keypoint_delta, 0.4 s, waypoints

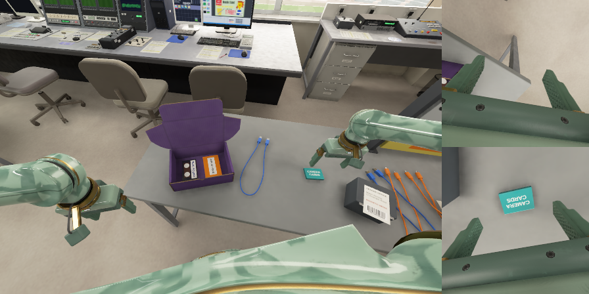R 406 512 310, 0 100 -1, -100 0 6, 106. L -300 464 122, -1 100 -1, -98 -1 -19, 88. Base. Head -11 53. Camera 626, 0 80 61, 100 0 0

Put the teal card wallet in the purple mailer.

R500597515500501500500500501 L500500501 B500500500
